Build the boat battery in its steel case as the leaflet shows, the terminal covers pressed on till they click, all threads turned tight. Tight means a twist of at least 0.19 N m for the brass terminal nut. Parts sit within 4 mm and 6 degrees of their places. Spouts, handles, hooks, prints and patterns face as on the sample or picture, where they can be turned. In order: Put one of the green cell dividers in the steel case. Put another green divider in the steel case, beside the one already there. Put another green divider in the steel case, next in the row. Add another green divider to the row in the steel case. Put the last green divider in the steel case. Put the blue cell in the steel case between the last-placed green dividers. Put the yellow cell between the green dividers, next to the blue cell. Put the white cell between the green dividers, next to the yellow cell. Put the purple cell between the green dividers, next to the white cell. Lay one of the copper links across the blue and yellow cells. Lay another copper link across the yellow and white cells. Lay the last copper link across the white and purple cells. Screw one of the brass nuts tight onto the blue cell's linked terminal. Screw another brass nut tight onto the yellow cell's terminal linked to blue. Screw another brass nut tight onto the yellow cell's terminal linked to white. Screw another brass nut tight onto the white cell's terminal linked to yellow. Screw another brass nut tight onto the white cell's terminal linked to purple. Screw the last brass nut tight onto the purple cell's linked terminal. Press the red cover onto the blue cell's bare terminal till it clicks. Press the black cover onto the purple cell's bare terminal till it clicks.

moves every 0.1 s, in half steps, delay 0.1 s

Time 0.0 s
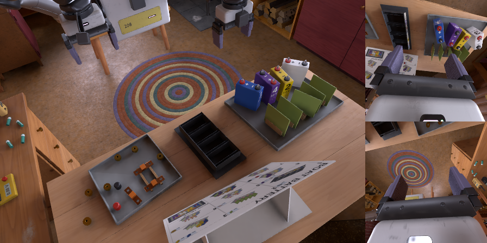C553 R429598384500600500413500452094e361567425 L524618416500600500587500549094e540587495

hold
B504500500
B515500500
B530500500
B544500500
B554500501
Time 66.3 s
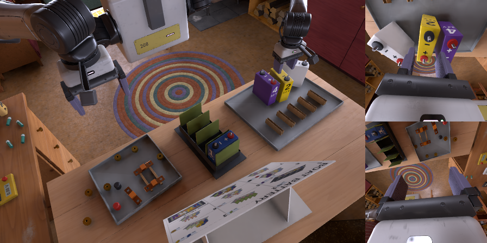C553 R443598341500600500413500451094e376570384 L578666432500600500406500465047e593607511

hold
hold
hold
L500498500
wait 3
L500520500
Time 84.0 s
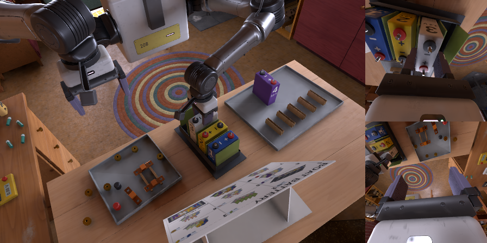C553 R443598341500600500413500451094e376569384 L498669379500600500444500583040e554609437

L500520500e498506498
L502508500e500500500
Le500498500
hold
hold
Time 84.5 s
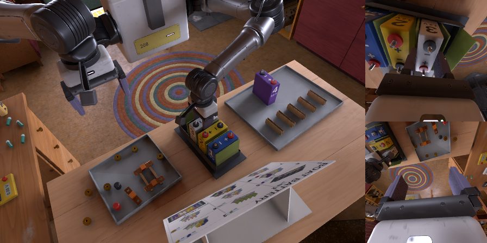C553 R443598341500600500413500451094e376570384 L498674379500600500444500583040e554611436

L500500498500500500510
L500500498500500500507
hold
hold
L500500500
hold
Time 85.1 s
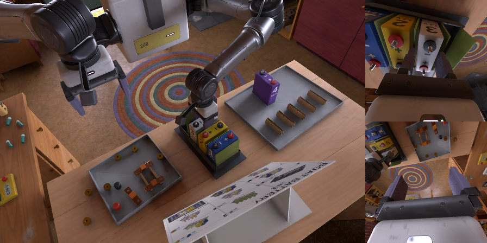C553 R443598341500600500413500451094e376569384 L498673379500600500444500583046e554612436

hold
hold
hold
hold
L500502500
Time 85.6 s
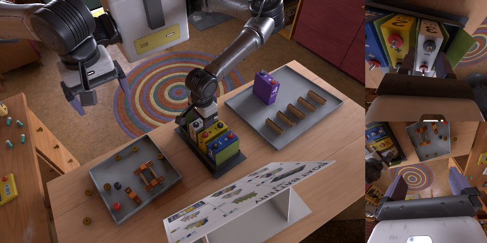C553 R443598341500600500413500451094e376570384 L498674379500600500444500583047e554612436

hold
hold
L505480505500496500500
L516460513500490500500
L538460528500476500500
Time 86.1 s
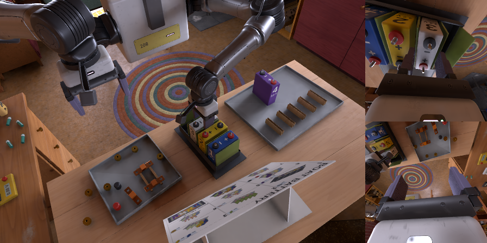C553 R443598341500600500413500451094e376570384 L499671379500600500442500581047e555611437

L560474546500462500500
L576486558500450500500
L582492561502446500500e566480573
L583494563502444500500e563482578
L585494564500444500500e560488582
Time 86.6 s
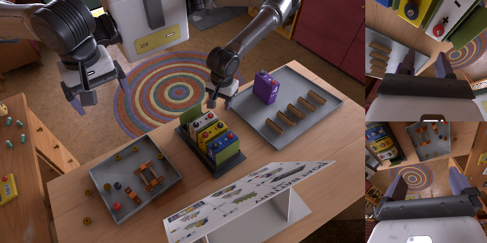C553 R443598341500600500413500451094e376570384 L517665393500600500415500552047e569605451

L585496564500444500500e558492586
L585496564500446500500e551494589
L585496564502446500500
L585496564502444500500
L585494564500444500500
